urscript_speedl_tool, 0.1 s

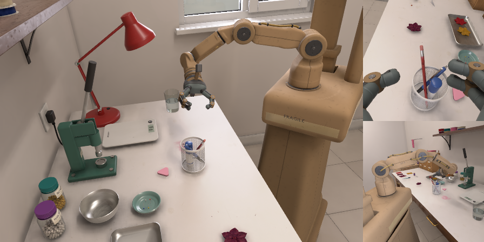R 30 426 789, 9 39 -92, -96 -19 -18, 49, tips 0 -32 111, 10 31 112, -10 31 113. Camera 631, -3 51 86, 100 6 0

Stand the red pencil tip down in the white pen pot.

speedl(in_tool([0.000, 0.000, 0.000, 0.00, 0.00, 0.00]), a=5)
rq_move(112)
set_thumb([0.000, 0.000, 0.000])
set_index([0.000, 0.000, 0.000])
set_middle([0.000, 0.000, 0.000])
